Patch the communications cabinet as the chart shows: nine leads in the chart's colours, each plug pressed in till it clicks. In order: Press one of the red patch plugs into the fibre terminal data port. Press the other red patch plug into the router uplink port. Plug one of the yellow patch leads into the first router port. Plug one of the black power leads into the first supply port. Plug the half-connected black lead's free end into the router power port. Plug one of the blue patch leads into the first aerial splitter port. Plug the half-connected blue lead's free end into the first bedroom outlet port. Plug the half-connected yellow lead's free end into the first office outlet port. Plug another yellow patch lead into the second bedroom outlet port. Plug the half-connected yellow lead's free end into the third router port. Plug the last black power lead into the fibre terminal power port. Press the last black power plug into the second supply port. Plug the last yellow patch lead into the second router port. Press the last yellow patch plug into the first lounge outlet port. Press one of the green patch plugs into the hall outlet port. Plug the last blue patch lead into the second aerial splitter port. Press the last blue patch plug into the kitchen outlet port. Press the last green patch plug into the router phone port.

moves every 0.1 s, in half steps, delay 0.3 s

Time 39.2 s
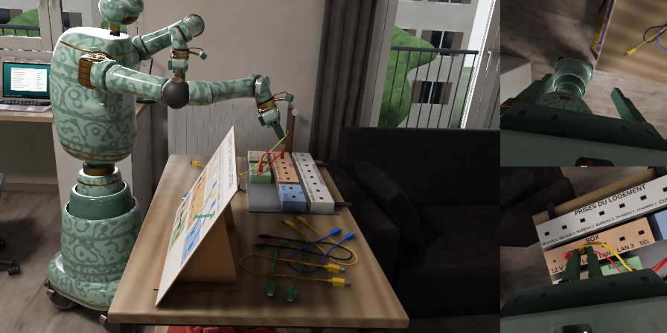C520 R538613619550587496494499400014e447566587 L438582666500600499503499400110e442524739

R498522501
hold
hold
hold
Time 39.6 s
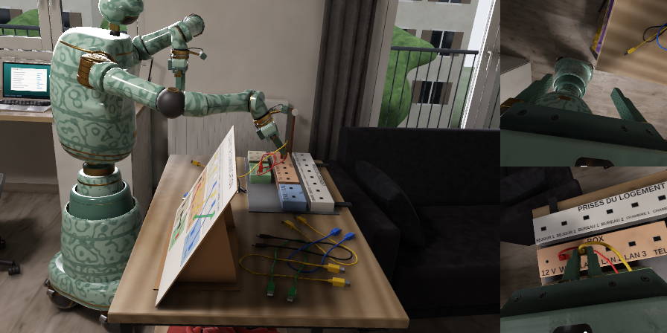C520 R538623619556583501503500400014e444573583 L438582666500600499503499400110e442524739

hold
R499500498
hold
R499498498
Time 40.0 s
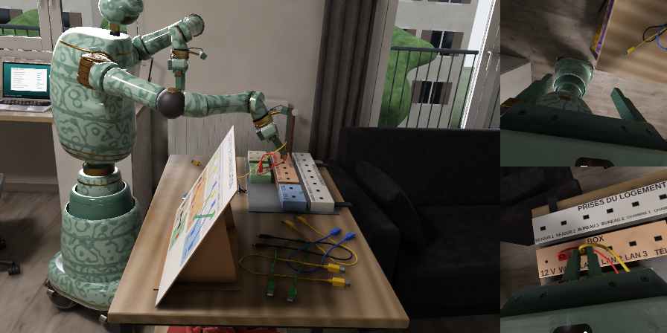C520 R538623619556583501503500400014e444573583 L438582666500600499503499400110e442524739

hold
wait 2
R499506498497500500500
R497514497496500501500
R497512500
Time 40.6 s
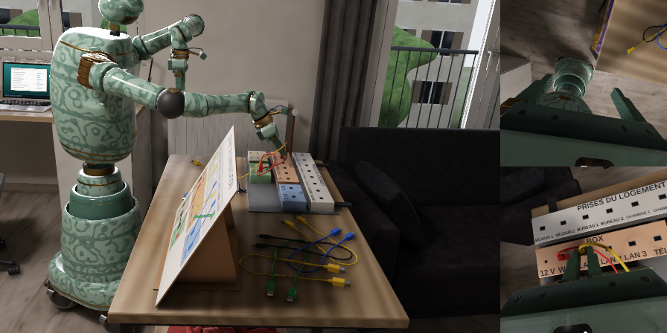C520 R538623619556583501503500400014e444573583 L438582666500600499503499400110e442524739

R498508501
R500508500
R499510498
R500510500
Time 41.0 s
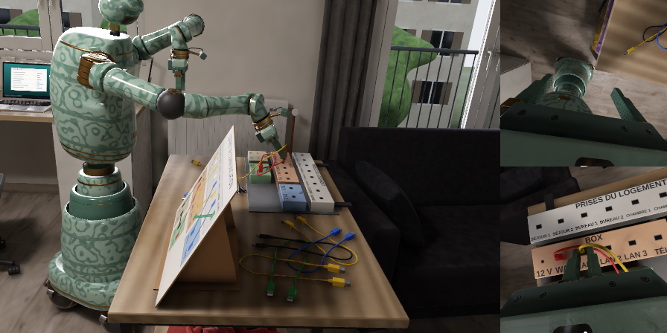C520 R538625618555583500503498400014e444574584 L438582666500600499503499400110e442524739

R500512500
hold
hold
hold
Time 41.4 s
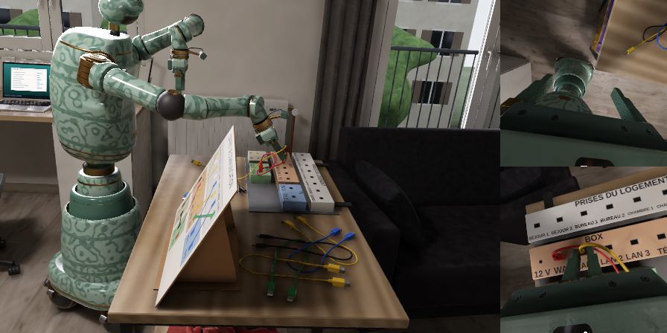C520 R538627618555583500503498400014e444575584 L438582666500600499503499400110e442524739

hold
R500512500
R503520500
R503524500
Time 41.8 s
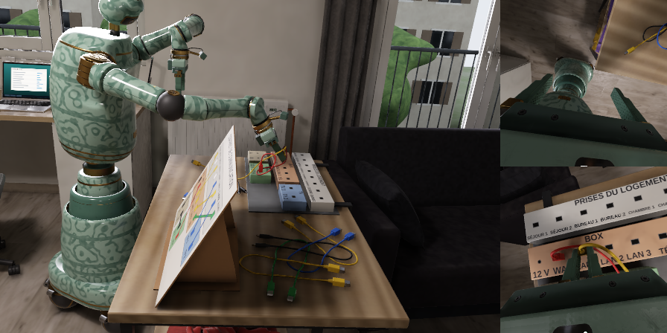C520 R538628618555583500503498400014e444575584 L438582666500600499503499400110e442524739

R504528499
hold
hold
R503512500
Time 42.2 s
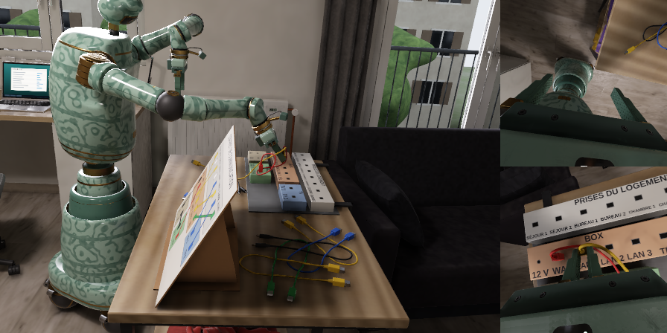C520 R538629618556583500503498400014e444576585 L437582666500600499503499400110e442524739

R500506500
R500500500
R497496500
R497494500
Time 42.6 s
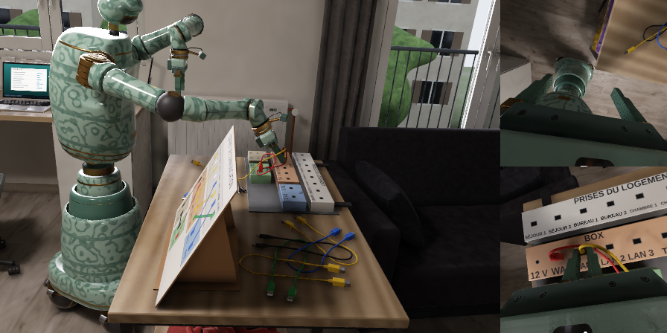C520 R538629618556583500503498400014e444576584 L438582666500600499503499400110e442524739

hold
hold
R498496501
R498498501500500500510
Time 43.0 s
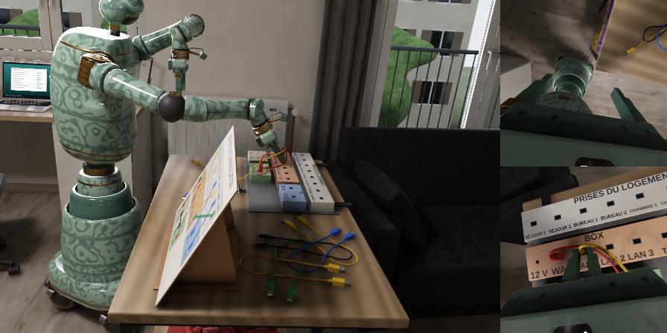C520 R538629618555583500503498400014e444576584 L438582666500600499503499400110e442524739

R497500500
hold
hold
R497496500
R489478499
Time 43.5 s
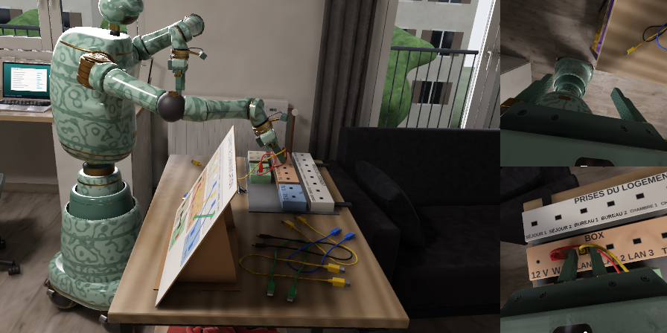C520 R538629618555583500503498400024e443576584 L438582667500600499503499400110e442524739

R480456502
R476432500
R477418501498496501506e495456476
R481424503498488510500
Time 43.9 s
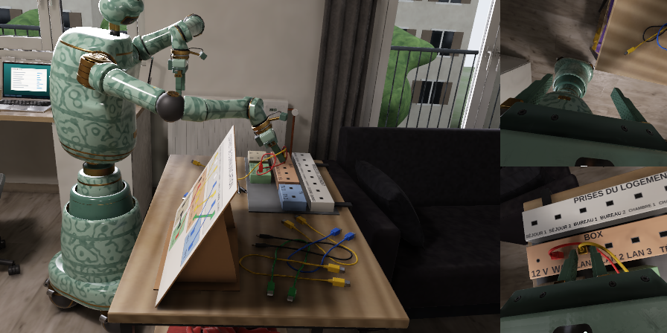C520 R536626618555583500503498400024e443574581 L438582666500600499503499400110e442524739

R486434502499480520506
R487446498497476524500
R486458493496474525507
R480468486496474525500
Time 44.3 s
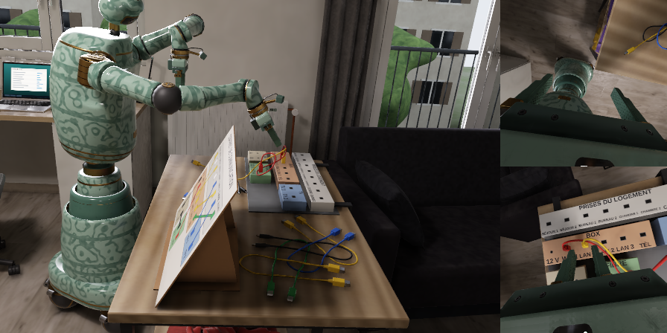C520 R532610618551586502509497400036e443565579 L438582666500600499503499400110e442524739

R472476477494474524506
R469488471493474522500
R468500467491474524506
R470510465489474523500
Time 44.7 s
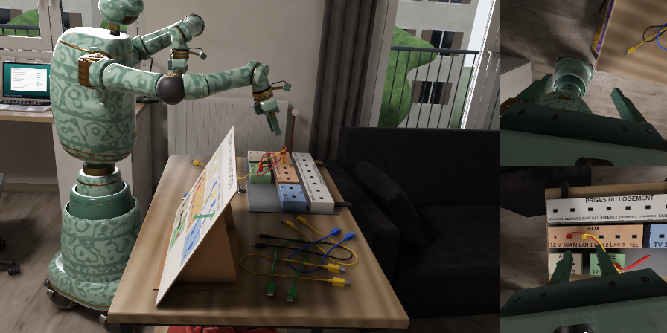C520 R528602616533594508528498404049e444560581 L438582667500600499503499400110e442524739

R468514464489474523500
R470516463487474522500
R470516463486474520500
R471516464486476520500
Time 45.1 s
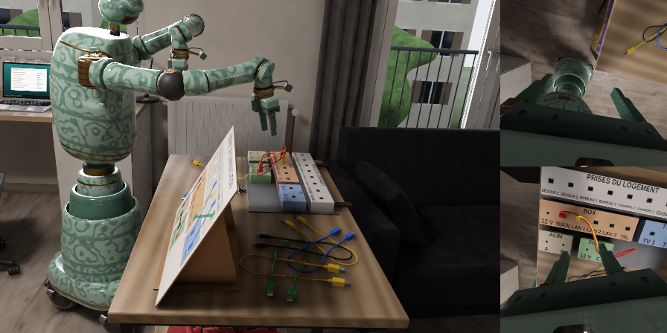C520 R521602609514599506548498412055e445559583 L438582666500600499503499400110e442524739

R471516464483476520500
R471514464482474519500
R471514461482474519500
R473514460482474516500
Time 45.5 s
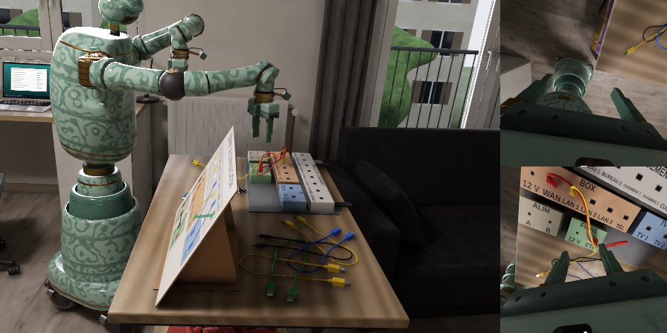C520 R515606600498600497564499423055e446559585 L438582666500600499503499400110e442524739

R473514460482474516500
R473514460479474516500
R474514461478474514500
R474512461479476513500
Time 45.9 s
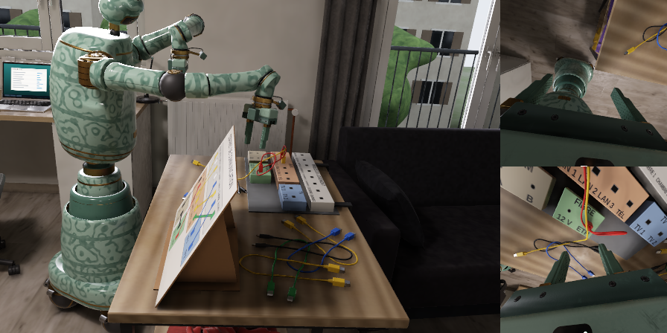C520 R509609592487597482578499438055e446560584 L438582666500600499503499400110e442524739

R474512461478476511500
R474512461477474510500
R476514460477474510500
R478516463478474508500
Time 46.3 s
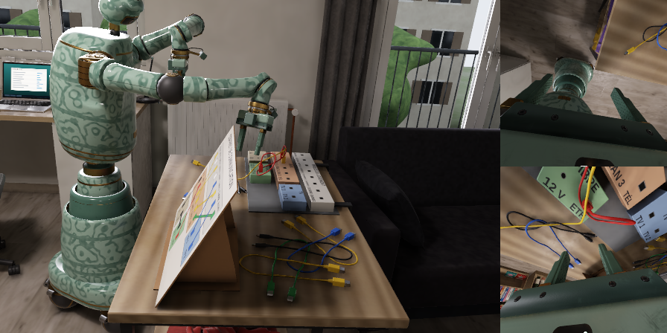C520 R503612583482591464589500454055e444562580 L438582666500600499503499400110e442524739

R480518465477474507500
R482520465476474505500
R484526469476474505500
R486530472477476504500
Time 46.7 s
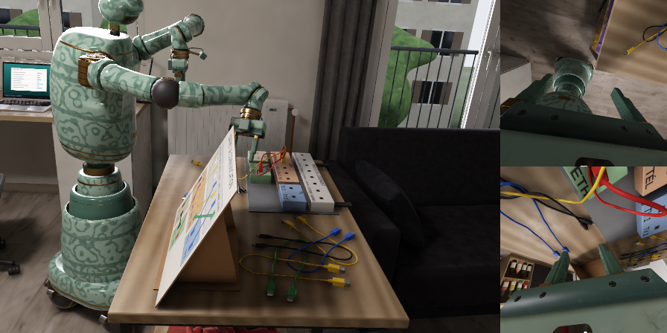C520 R499616574485582445597500474055e440565574 L438582666500600499503499400110e442524739

R490532477477476501500
R495536486482480500500
R498536491487488501500
R497522497494494500500
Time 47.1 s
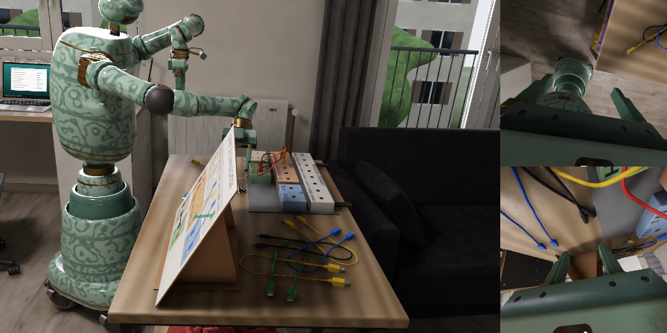C520 R496622567495570429600500493055e436571570 L438582666500600499503499400110e442524739

hold
hold
hold
R510508496500498500461
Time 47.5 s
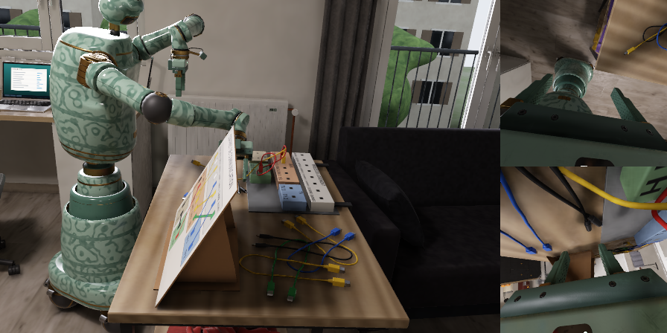C520 R495628566501564423600500502055e435574570 L438582666500600499503499400110e442524739

R520518493500496500500
R522522492500494500500
R520522493500494500500
R513526497
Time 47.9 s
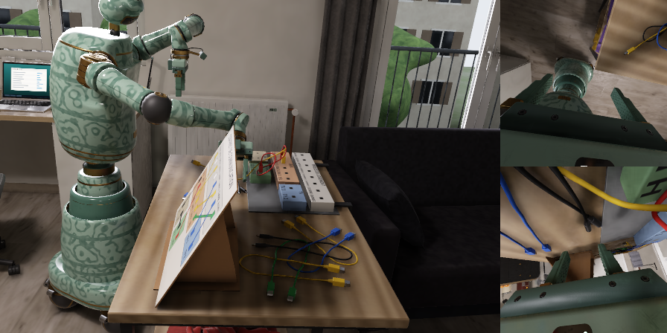C520 R497629565502564423600500503025e436576571 L438582666500600499503499400110e442524739

R503530500
R498528501
R500520500
R500510500
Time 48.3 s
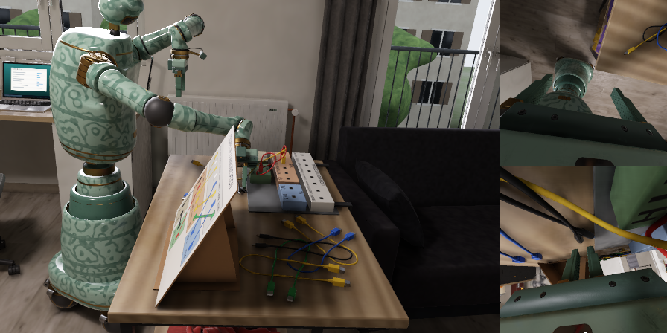C520 R500635564504564423600501505016e437579574 L438582666500600499503499400110e442524739

hold
R498508501503500500484
hold
hold
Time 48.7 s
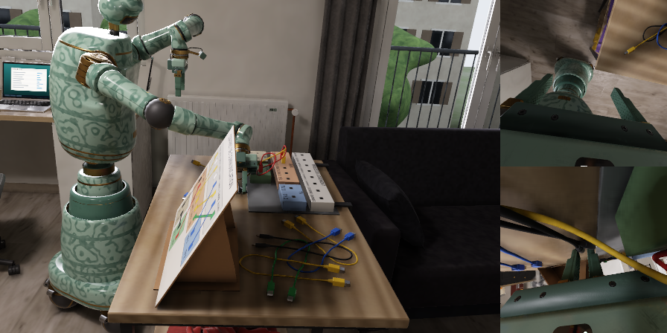C520 R500638564504564423600500506015e437580575 L438582667500600499503499400110e442524739

hold
hold
hold
R492506494
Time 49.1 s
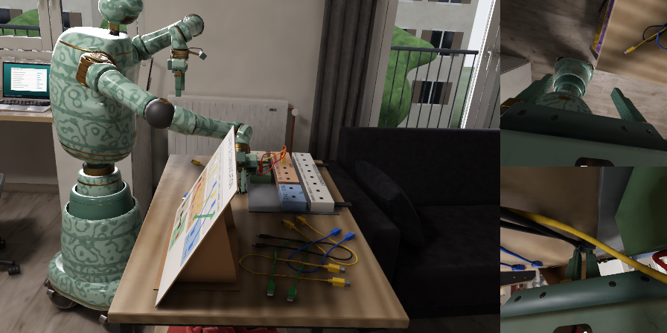C520 R500638564504564423600500506009e437580575 L438582667500600499503499400110e442524739

R484504488
R477504483500500500500
R480504483
R488506489
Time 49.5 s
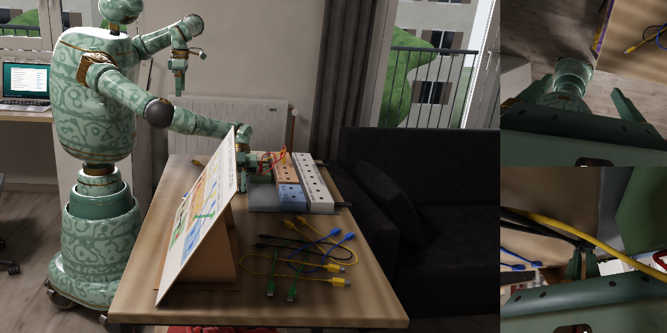C520 R500638564505564424600500506009e435580573 L438582667500600499503499400110e442524739

R495508494500500500510
hold
hold
hold
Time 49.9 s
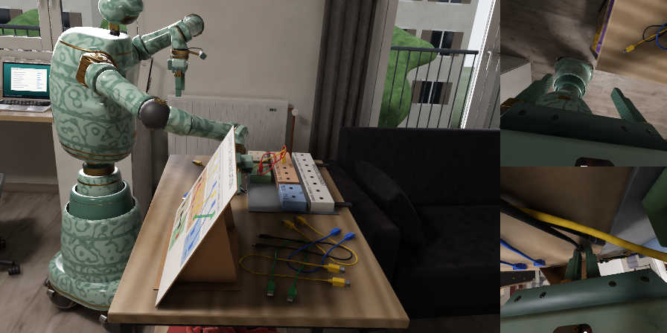C520 R497638561505564423600499506011e434579570 L438582667500600499503499400110e442524739

R495508497
R494508502501502502500
R494510508
R493510514
R492510521
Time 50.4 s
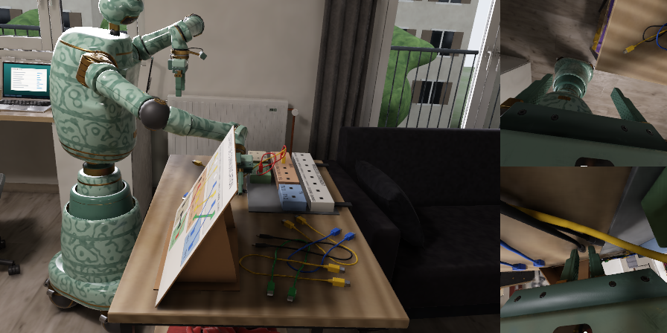C520 R497638562506564423600499507018e434579570 L438582667500600499503499400110e442524739

R493510525
R496510525
R497512521
R497514518507500502481
